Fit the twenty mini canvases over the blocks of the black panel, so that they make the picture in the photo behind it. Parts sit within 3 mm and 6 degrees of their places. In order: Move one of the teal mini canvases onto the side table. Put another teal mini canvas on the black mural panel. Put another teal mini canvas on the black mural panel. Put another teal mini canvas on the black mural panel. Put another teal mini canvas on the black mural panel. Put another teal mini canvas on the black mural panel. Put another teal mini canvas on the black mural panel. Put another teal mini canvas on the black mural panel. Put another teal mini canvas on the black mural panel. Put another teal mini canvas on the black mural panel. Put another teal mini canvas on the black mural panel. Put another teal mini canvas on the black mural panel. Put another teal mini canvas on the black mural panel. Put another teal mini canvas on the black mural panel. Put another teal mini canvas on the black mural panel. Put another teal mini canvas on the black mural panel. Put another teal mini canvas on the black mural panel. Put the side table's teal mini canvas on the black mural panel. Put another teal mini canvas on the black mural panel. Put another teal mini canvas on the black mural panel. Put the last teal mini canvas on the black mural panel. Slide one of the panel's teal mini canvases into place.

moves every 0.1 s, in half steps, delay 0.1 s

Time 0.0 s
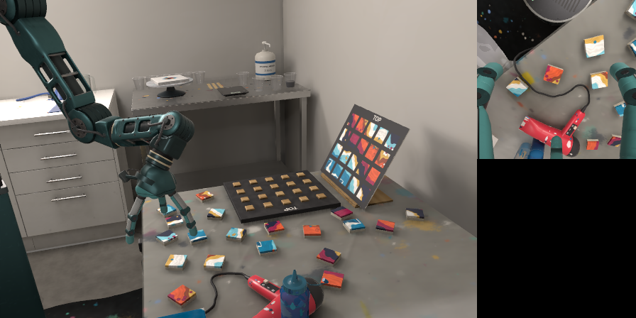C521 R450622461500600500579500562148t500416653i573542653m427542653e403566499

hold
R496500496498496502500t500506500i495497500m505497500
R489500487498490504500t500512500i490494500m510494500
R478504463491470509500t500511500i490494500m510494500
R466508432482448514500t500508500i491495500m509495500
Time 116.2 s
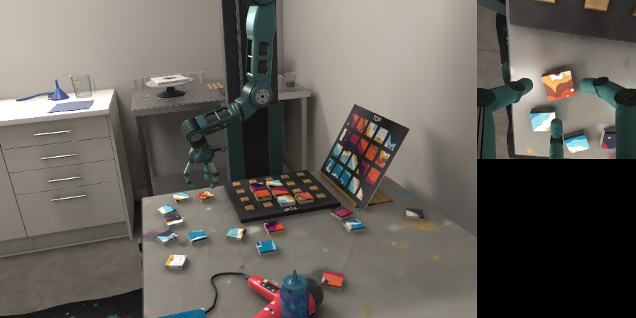C521 R460656596501600500484500401071t500456652i538522653m462522652e515575601

hold
R498522502500504500500
R498544502
R498554500500504500500
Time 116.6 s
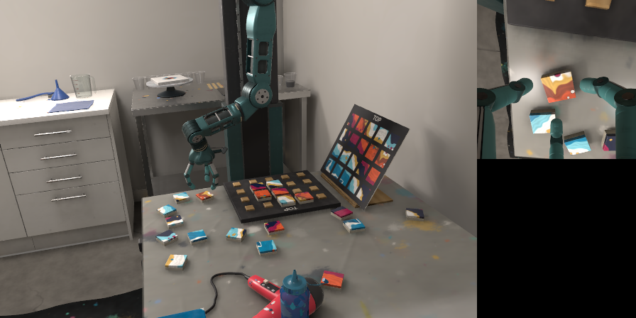C521 R460659596500600500483500401071t500456652i538522653m462522652e515575601

R498548500
R498536500
R500524500
hold
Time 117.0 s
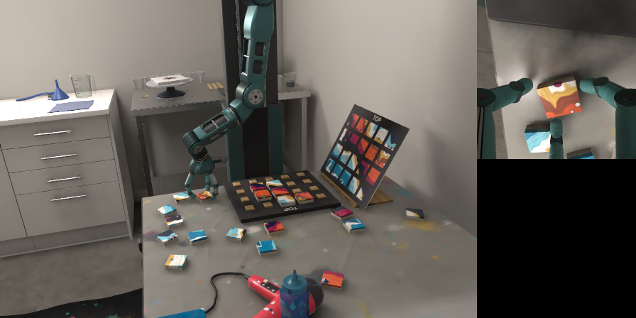C521 R460668596500600500482500402071t500456652i538522653m462522652e509575599

R502504500
hold
hold
R500498500t500503500i497499500m502499500
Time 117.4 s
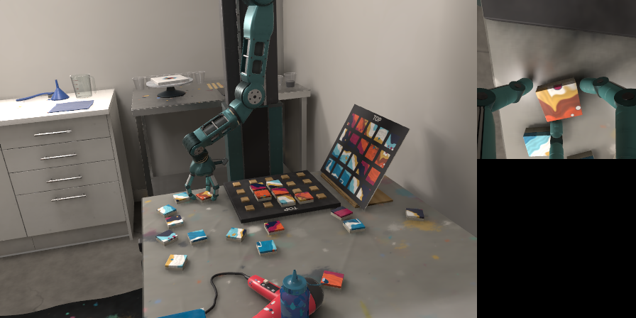C521 R460669596500600500482500402071t500456652i538522653m462522652e508575598

R500496500t500505500i496497500m504498500
Rt500505500
R500500500t500505500i495497500m504498500
Rt500504500m504498500
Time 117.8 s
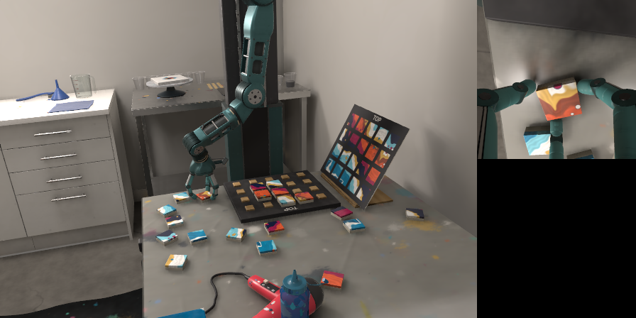C521 R460669596500600500482500402063t500461652i534520653m465520652e508575598

R498498500t500501500i498499500m501499500
R500486500t500504499i494497498m505497499
R500470500t500507498i491495497m508495498
R502452500
R504440501500504500500i493496498
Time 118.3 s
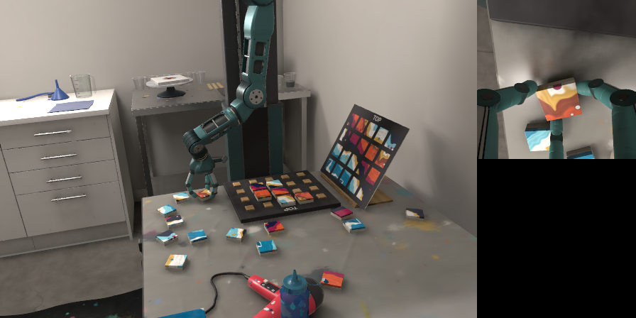C521 R460666596500600500482500402059t500463652i532519652m467519652e510575599

R522444500500518500500
R541456497498536502500
R566472494492556509500
R583482489485570516500
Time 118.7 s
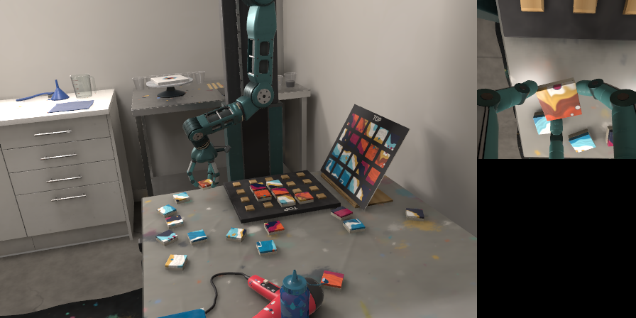C521 R464655596499600499470499405058t500463652i532519652m467519652e517575602

R588488484480578521500
R581490480478580522500
R571492477479582514500
R562496471481586505500
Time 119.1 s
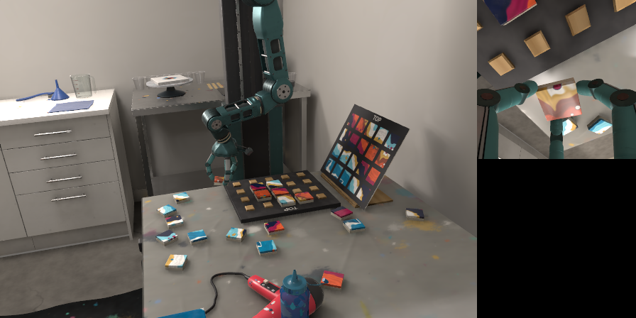C521 R481652592483598492427482434058t500463652i531518652m467519652e536573609

R553500467485586491500
R547504464491584480500
R539508463497582471500
R534512461500578465500
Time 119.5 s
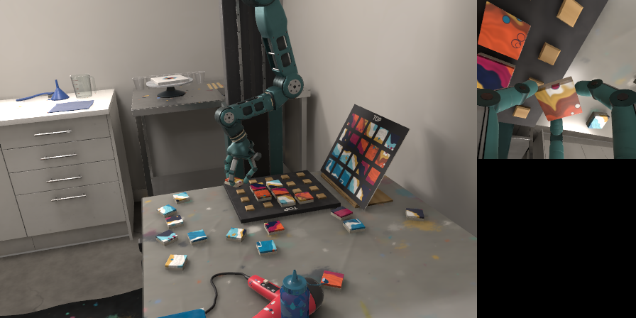C521 R493651586482598494402481489058t500463652i531518652m467519652e543571613

R527510464501574472500
R518506469501568482500i495497499m507495498
R512502480499550492500m507494498
R506500489498530498500m507494498
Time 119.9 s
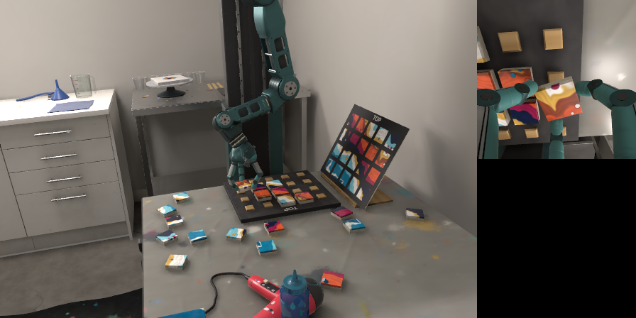C521 R499653579499600501408499540057t500463652i531518652m467519652e540572612

Rm507494498
R500500498m507494498
Rm507494498
Rm507494498
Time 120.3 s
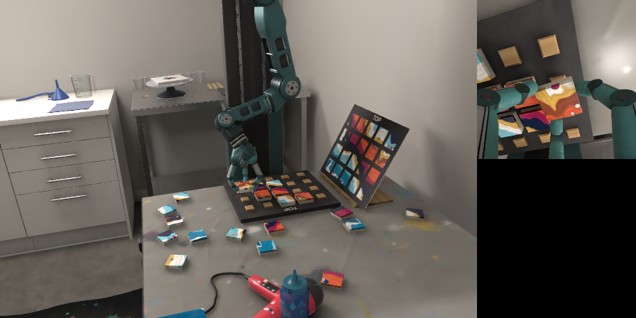C521 R500653578500600500415500552058t500463652i531518652m467519652e541572612

R500502500500502500500m507494498
R500516498500508500500m507494497
R500530498500514500500m507494497
R498538498500512500500m507493498
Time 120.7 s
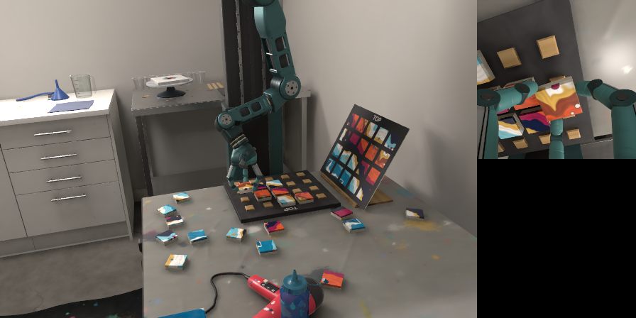C521 R500654578500600500416500554057t500463652i531518652m467519652e541572612

R498538500m507493498
R500532500m507493498
R500524500m507493498
R500516500m507493498
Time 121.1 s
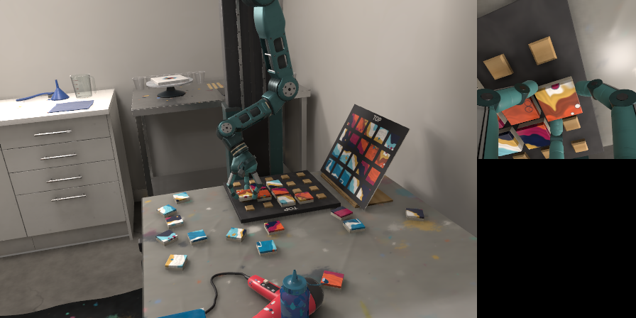C521 R500662577500600500419500558058t500463652i531518652m467519652e539573611

R500512500i496497499m507493498
Ri496497499m507493498
R500502500i496497499m507493498
Ri496497499m507493498
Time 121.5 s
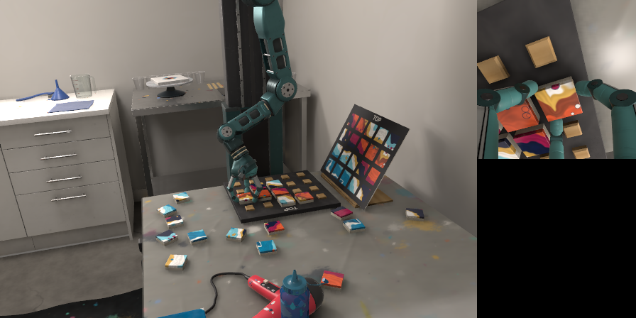C521 R500664577500600500419500558057t500463652i531518652m467519652e537573610

Ri496497499m507493498
Rt500505499i497498500m505495499
Rt500502500i499499500m502498500
R500498500t500499500i501500500m499500500
Rt500499500i501501500
Rt500498500i502501500m499501500
R500498500t500498500i502501500m498501500
R500496500t500495500i505503500m496502500
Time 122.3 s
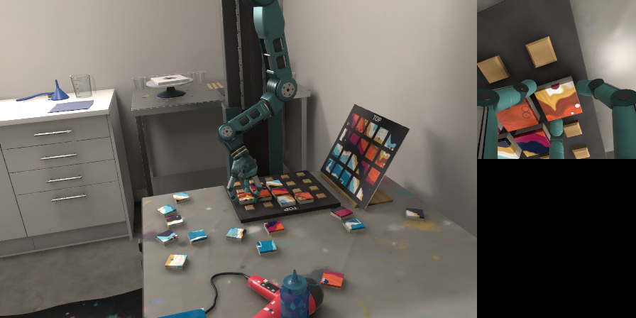C521 R500664577500600500419500558062t500461652i533519652m465520652e538573610

R500488500t500496500
R500480500m498501500
R500466498
R497456493500504500500
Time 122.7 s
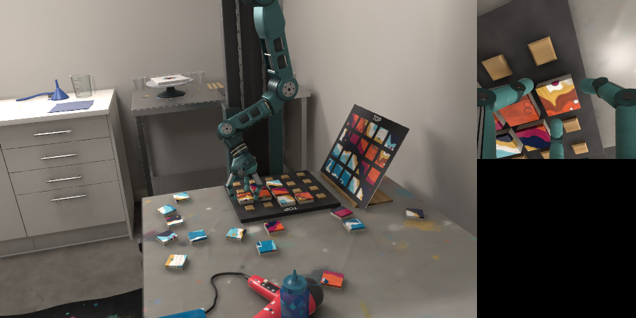C521 R500661577500600500419500558070t500456652i537521652m462522652e539573611

R486452477500512500500
R472452454500520500500
R453458424500532500500
R441462404500544500500
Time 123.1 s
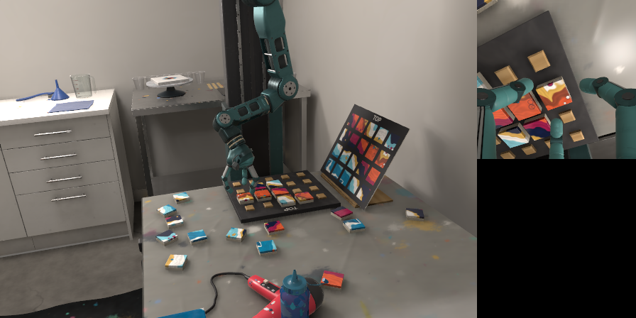C521 R496651571500600500425500566070t500456652i537522652m462522652e539573613

R432464392498550500500
R433464390498550500500
R433464390498550500500
R435464390500550500500
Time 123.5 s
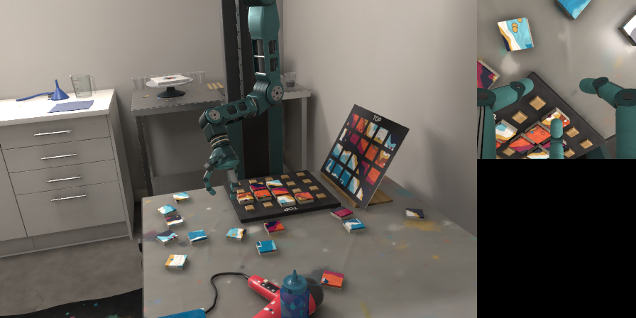C521 R482644549500600500452500588070t500456652i537522652m462522652e525575607

R435464390500550500500
R435462390498550500500
R432462392498550502500
R432464392500550502500
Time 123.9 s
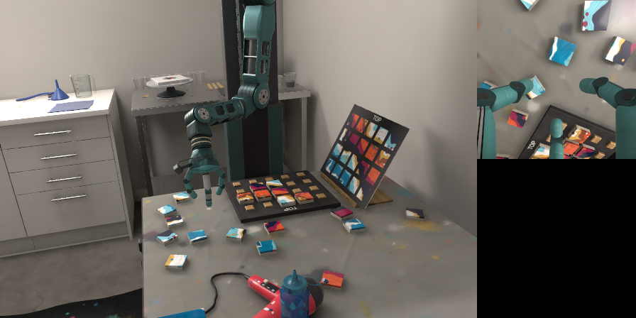C521 R468636526500600500486500599070t500456652i537522652m462522652e511575594

R433464390500550500500
R434464392498550500500
R439464399498546502500
R447468411500540502500
